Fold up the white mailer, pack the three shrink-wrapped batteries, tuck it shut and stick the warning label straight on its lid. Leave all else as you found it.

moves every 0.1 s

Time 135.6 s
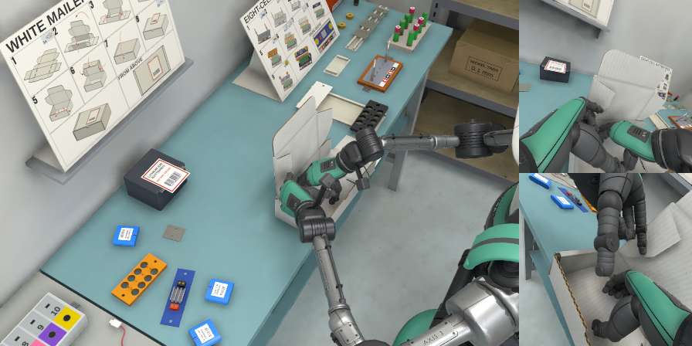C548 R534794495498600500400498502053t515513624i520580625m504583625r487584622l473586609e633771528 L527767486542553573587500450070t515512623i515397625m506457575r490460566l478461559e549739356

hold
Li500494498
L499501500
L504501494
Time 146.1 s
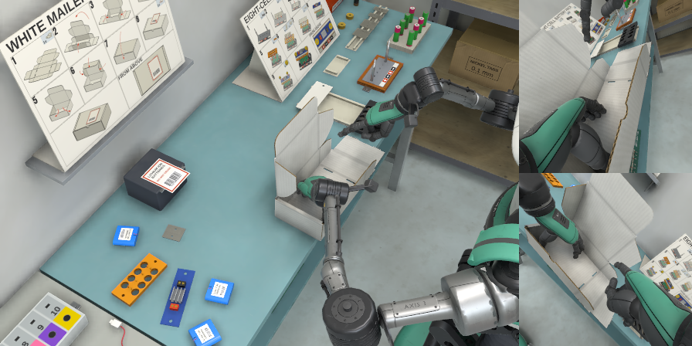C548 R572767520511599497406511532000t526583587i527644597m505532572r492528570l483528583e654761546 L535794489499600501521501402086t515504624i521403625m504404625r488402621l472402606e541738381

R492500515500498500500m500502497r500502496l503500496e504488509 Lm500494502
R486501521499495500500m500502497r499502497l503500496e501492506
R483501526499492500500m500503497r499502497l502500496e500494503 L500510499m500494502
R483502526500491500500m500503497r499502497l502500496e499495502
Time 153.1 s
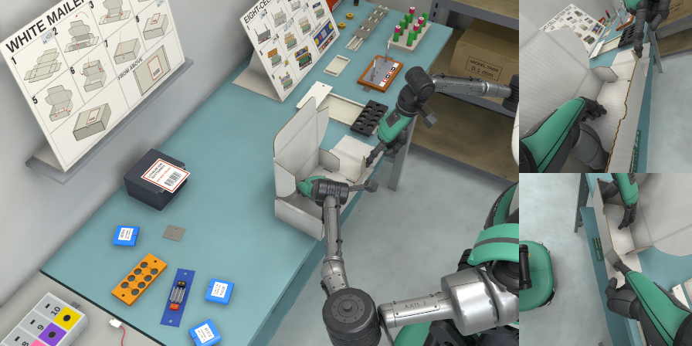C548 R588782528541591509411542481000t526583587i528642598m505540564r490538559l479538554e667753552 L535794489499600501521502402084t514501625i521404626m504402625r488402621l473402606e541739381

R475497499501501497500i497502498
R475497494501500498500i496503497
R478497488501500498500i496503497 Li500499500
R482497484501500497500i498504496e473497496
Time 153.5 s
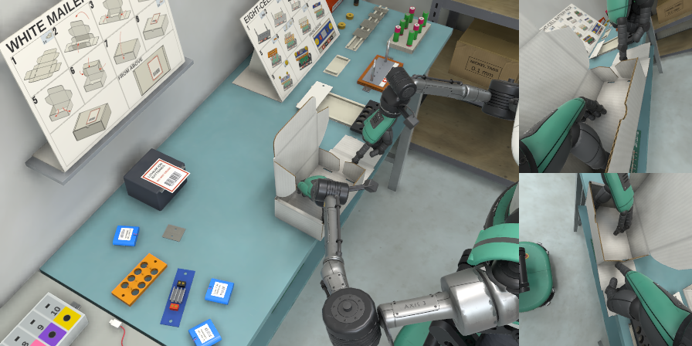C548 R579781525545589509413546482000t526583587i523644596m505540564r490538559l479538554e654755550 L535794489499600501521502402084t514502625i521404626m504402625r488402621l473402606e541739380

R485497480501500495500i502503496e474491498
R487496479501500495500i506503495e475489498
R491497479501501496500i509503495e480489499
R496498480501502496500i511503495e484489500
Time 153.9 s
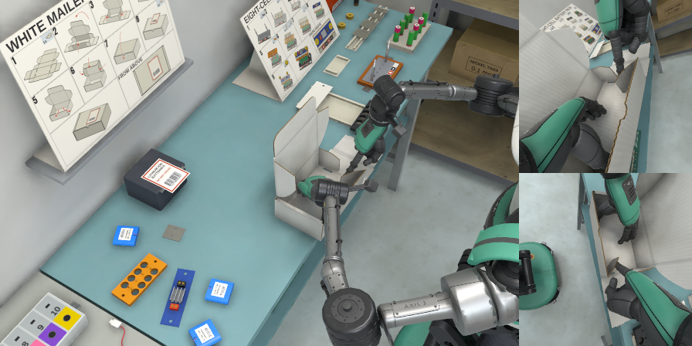C548 R575779516551585511416552484000t526583587i529645595m505540564r490538559l479538554e644751549 L535794489499600501521502402084t515502625i521403626m504402625r488402621l473402606e541739381

R502498478500503496500i509503495e489489501
R506498477500504497500i504503495e492491501
R505499485500503498500i497504494e496495500
R502500494i490504494e499498500
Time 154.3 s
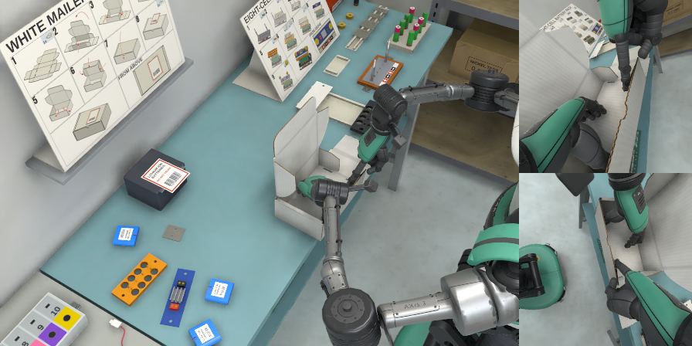C548 R577778509555583509418555488000t526583587i531649590m505540564r490538559l479538554e640748549 L535794489499600501521502402084t515501625i521403626m504402625r488402621l473402606e541739381

Ri490504494
Ri490503495
Ri494501498
Ri501497504
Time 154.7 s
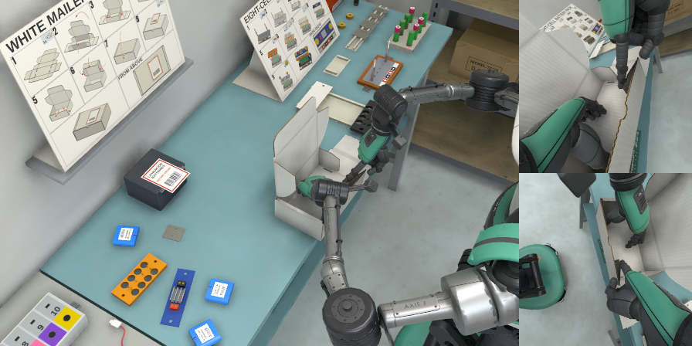C548 R577779508555583509418555487000t526583587i519652585m505540564r490538559l479538554e640747549 L535794489499600501521502402084t515502625i521403626m504402625r488402621l473402606e541739380

Ri510493510
Ri509491513
Ri509490512
Ri508489511
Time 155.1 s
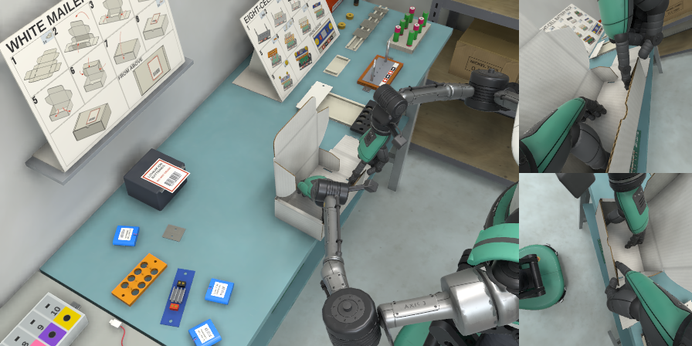C548 R577778508554583508417555487000t526583587i528645595m505540564r490538559l479538554e640747549 L535794489499600501521502402084t515502625i521403626m504402625r488402621l473402606e541739380

Ri506490509
Ri502491508
R501501500i497495506
R497493504500499500500i493497504e499493503
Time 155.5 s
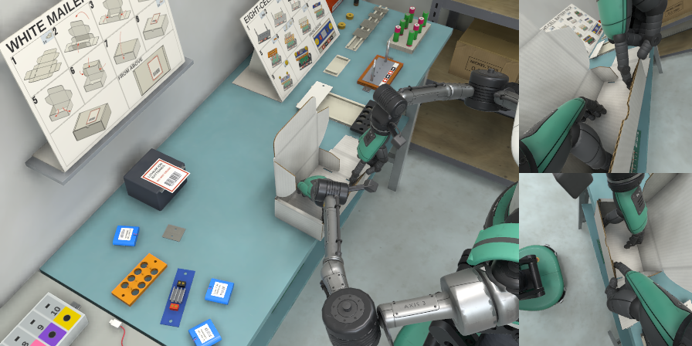C548 R576778508554584508417555488000t526583587i530641600m505540564r490538559l479538554e640747549 L535794489499600501520502402084t515502625i521403626m504402625r488402621l473402606e541739380

R492482509499499502500i490499502e497487504
R494479512499499505500i490504496
R501484511499498508500i494508490
R512493515498496511500i502505493
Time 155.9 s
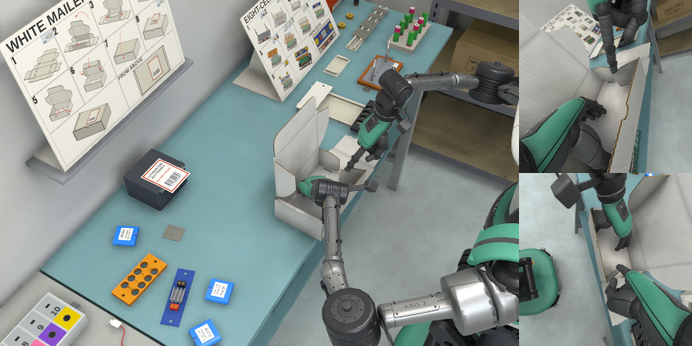C548 R575771513546588508413547485000t526583587i519644596m505540564r490538559l479538554e643743552 L535794489499600501520502402084t515502625i521403626m504402625r488402621l473402606e541739381

R521500520496495514500i506501498
R527506523495494517500i507499502
R528510523495494518500i504499502
R529518521495494517500
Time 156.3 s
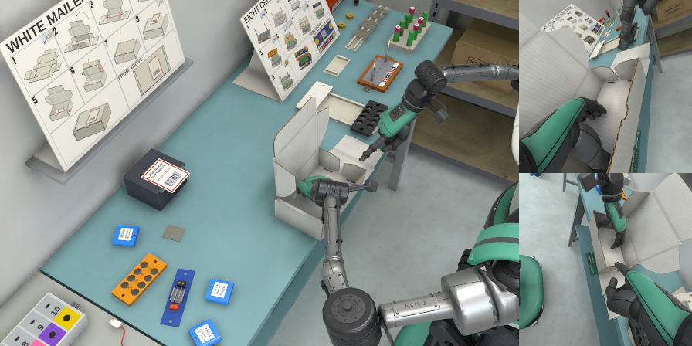C548 R585773521525597506406526476000t526583587i526645596m505540564r490538559l479538554e670740557 L535794489499600501521502402084t514502625i521403626m504402625r488402621l473402606e541739380

R531528518495494517500i501499501
R529538515495495517500
R524545512494496516500
R514550509494498516500
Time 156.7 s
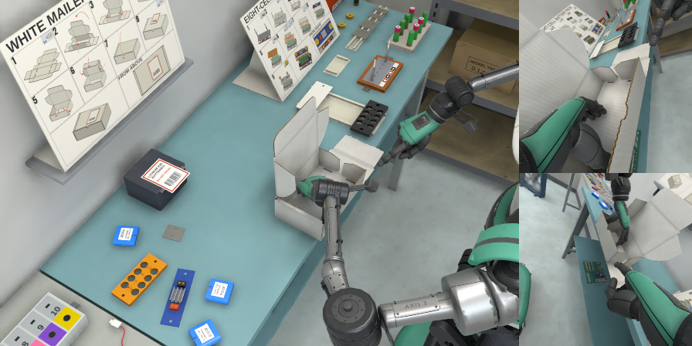C548 R597791527498600499406498467000t526583587i527644597m505540564r490538559l479538554e698720552 L535794489499600501521502402084t514501625i521403626m503401625r488402621l473402606e541739380

R503553505494499516500
R496550503494500515500
R494545501495500513500
R491536503497500510500
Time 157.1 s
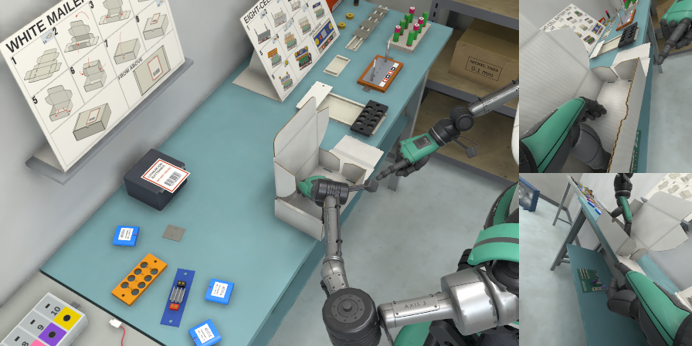C548 R595811528478597492408476468000t526583587i527644597m505540564r490538559l479538554e698724552 L535794489499600501521502402084t514502625i521403626m504402625r488402621l473402606e541739380

R485521508
R481507511
R483498511500500500500
R489493508
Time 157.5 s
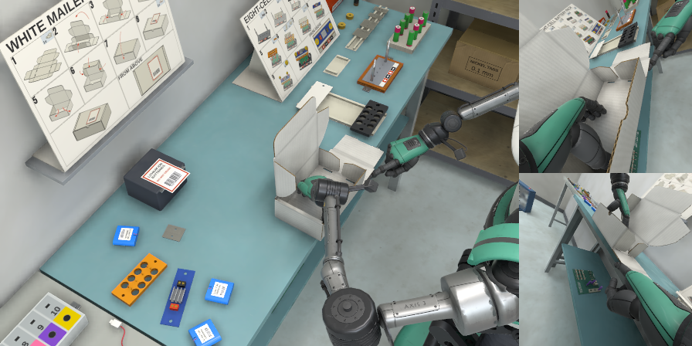C548 R588813532475596491409474468000t526583587i527643597m505540564r490538559l479538554e694732553 L535794489499600501521502402084t515502625i521403626m504402625r488402621l473402606e541739380

R496490503
R499488501i498501499
R499485500i497501498
R497483500i496502497
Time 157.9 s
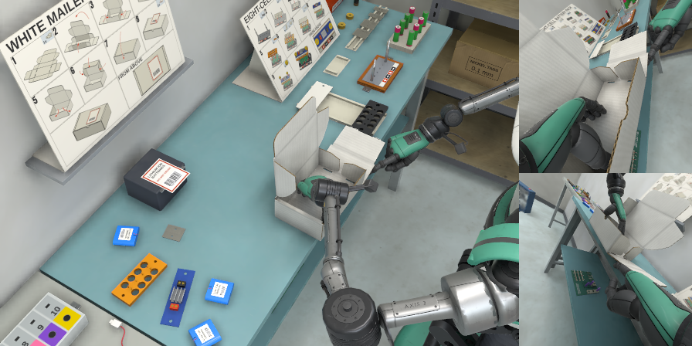C548 R588808532476597492409474468000t526583587i527642599m505540564r490538559l479538554e695730553 L535794489499600501521502402084t515502625i521403626m504402625r488402621l473402606e541739380

R495483500i496503495
R493483499500500499500i498505493
R491483498501500497500i501506493
R489482498501500496500i504503497
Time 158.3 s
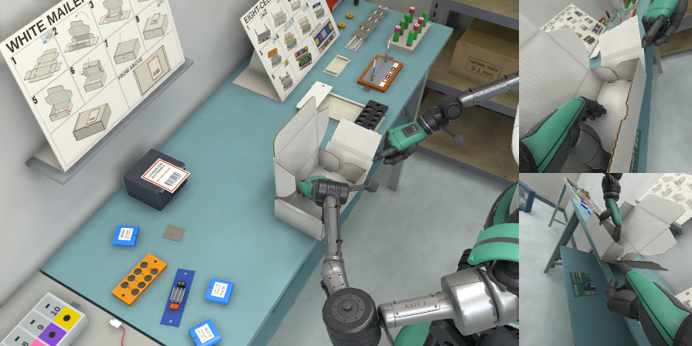C548 R586801532478597493408477468000t526583587i524645594m505540564r490538559l479538554e695728553 L535794489499600501521502402084t514502625i521403626m504402625r488402621l473402606e541739380

R487483497501500495500i506499502
R485484497502499495500i507498503
R482485496502498495500i506498503
R483488496501497496500i503500500
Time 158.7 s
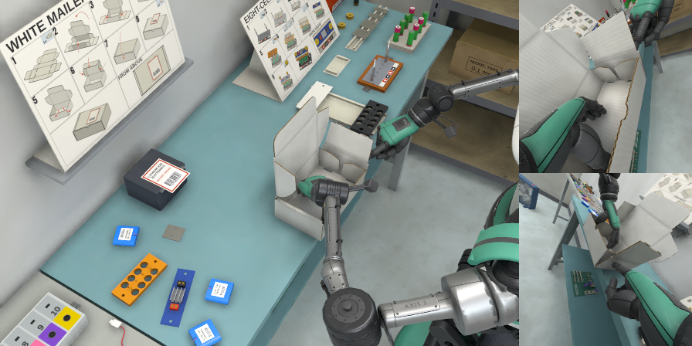C548 R580794531485599495407484466000t526583587i531641600m505540564r490538559l479538554e691732554 L535794489499600501521502402084t514502625i521403626m504402625r488402621l473402606e541739380

R490494497501498498500i498503496
Ri493504495
R499501500i490504494
Ri490504494
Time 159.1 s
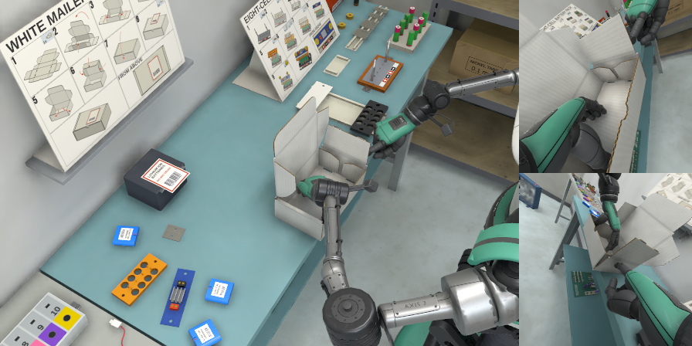C548 R579793530486599495408485464000t526583587i523643597m505540564r490538559l479538554e689735555 L535794489499600501521502402084t514502625i521403626m504402625r488402621l473402606e541739380

Ri494504493
Ri501504494
Ri510502498
R496499505498499502500i510496506
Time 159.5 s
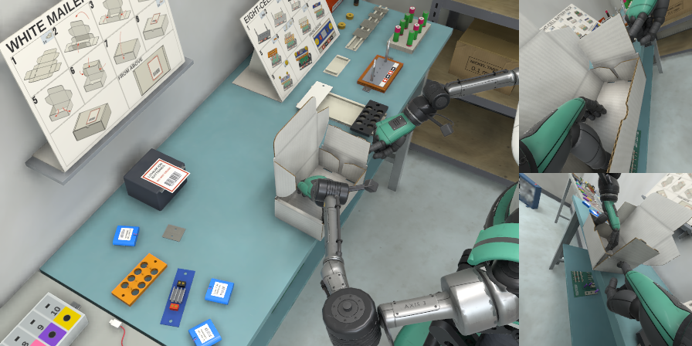C548 R579793530486599495408485465000t526583587i521645593m505540564r490538559l479538554e689735555 L535794489499600501521502402084t514502625i521403626m504402625r488402621l473402606e541739380

R493497511497498506500i510496506
R490496514497498508500i510495506e501495501
R489495513497498508500i507495505e499498501
R487494510496498508500i503498502
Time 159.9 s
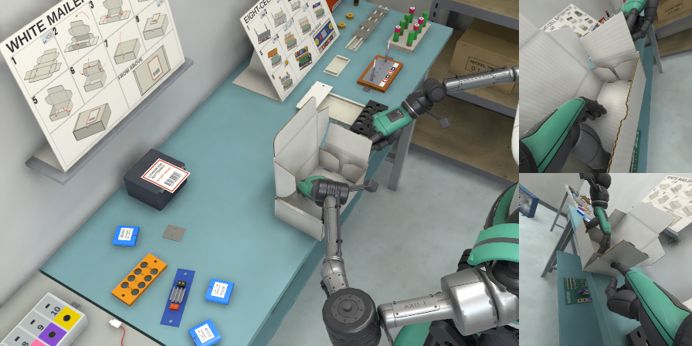C548 R575792535477597490411475463000t526583587i533639602m505540564r490538559l479538554e689734555 L535794489499600501521502402084t514502625i521403626m504402625r488402621l473402606e541739380

R487495506496499508500i495503497
R486494504497500509500i491509491
R485494502497500508500i491510488
R485495499497500507500i491509488
